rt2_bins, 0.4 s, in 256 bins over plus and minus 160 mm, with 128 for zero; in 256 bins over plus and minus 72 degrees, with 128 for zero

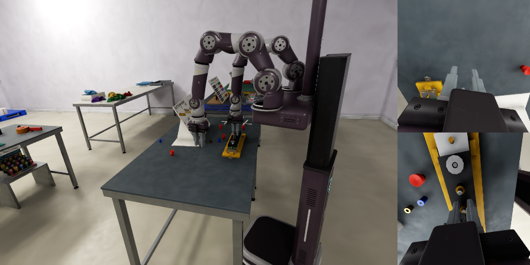R 339 -44 74, 0 0 -100, -94 -35 0, 15. L 376 275 122, 0 0 -100, 100 9 0, 27. Base. Camera -249 1032 569, 59 -72 -36, -79 -61 -7

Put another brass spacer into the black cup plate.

0 128 128 123 128 128 128 183 128 128 128 128 128 128 182 128 128 128
